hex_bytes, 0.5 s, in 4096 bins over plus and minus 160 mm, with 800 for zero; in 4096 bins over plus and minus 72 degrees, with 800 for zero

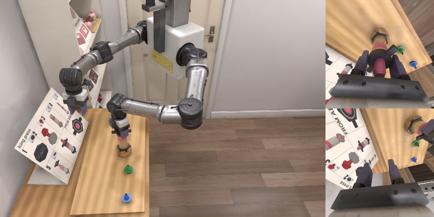R -376 735 832, -1 99 -10, 99 0 -10, 42. L -191 858 824, 0 100 0, 61 0 -79, 53. Base. Camera 1031, 1 65 76, 100 -1 0

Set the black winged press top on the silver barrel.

8008008008008008008CF7FB7F8808800804E907C1800800800
